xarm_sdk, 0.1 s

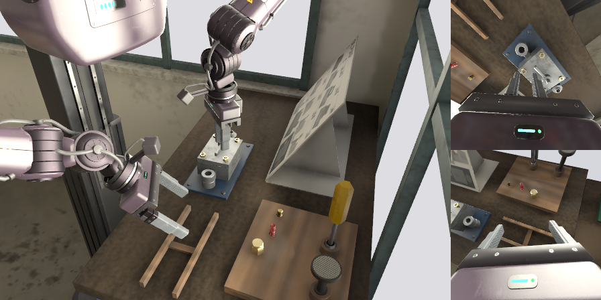R 326 -114 938, 53 44 -73, 64 -77 0, 98. L 260 117 942, 0 1 -100, -84 54 0, 25. Base. Camera 689 -481 1463, -46 66 -60, 82 57 0
right.set_servo_cartesian([325.6, -114.1, 937.9, -180.0, -43.4, 40.0])
right.set_gripper_position(760)
left.set_servo_cartesian([260.2, 116.7, 942.1, 179.9, 0.4, -122.7])
left.set_gripper_position(193)
base.move(0.0, 0.0, 0.0)

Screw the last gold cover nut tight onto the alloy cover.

right.set_servo_cartesian([329.1, -110.7, 936.9, -179.9, -43.0, 40.0])
left.set_servo_cartesian([263.8, 119.7, 940.7, 179.8, 0.0, -122.8])
base.move(0.8, 0.8, 0.0)
